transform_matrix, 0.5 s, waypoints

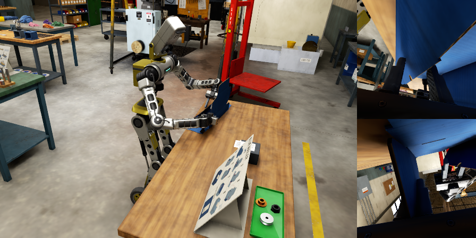R 479 -28 62, 14 96 -24, -99 15 1, 3. L 399 138 53, -13 -69 -71, 99 -14 -5, 35. Base. Camera 766 -1634 887, -29 84 -47, 94 34 4
right matrix: -0.042 -0.989 0.141 0.479 -0.238 0.147 0.960 -0.028 -0.970 0.007 -0.241 0.062; gripper: 0.003
left matrix: 0.066 0.989 -0.134 0.399 0.711 -0.141 -0.689 0.138 -0.700 -0.050 -0.712 0.053; gripper: 0.035
base: 0.000 0.000 0.000

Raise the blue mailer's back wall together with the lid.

right matrix: -0.037 -0.992 0.123 0.477 -0.238 0.128 0.963 -0.027 -0.971 0.006 -0.241 0.058; gripper: 0.000
left matrix: 0.159 0.979 -0.126 0.371 0.695 -0.202 -0.690 0.142 -0.702 0.022 -0.712 0.062; gripper: 0.050
